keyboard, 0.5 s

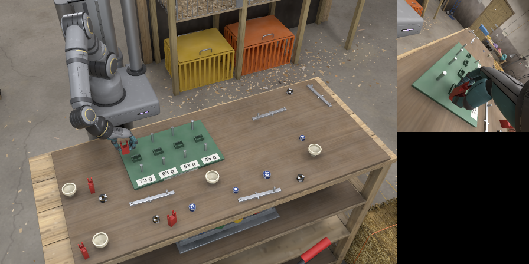R -262 1071 971, 0 100 1, 96 0 29, 21, tips 13 23 104, 20 57 105, 5 57 105. Base. Camera 1160, 0 72 70, 100 1 0

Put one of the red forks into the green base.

> d9 f11 w1 q1 x15
